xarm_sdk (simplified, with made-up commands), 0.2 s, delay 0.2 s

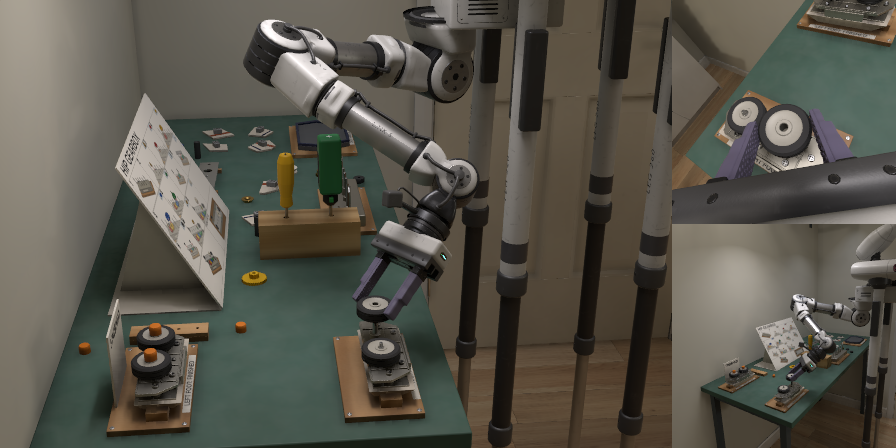R 408 477 107, 60 49 -63, 63 -78 0, 55. Base. Camera 551 1685 781, -6 -91 -41, -100 8 -1
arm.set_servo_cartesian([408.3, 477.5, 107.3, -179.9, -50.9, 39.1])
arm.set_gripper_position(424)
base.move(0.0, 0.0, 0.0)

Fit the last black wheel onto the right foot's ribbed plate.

arm.set_servo_cartesian([408.0, 477.6, 103.4, -179.9, -50.9, 39.1])
arm.set_gripper_position(347)
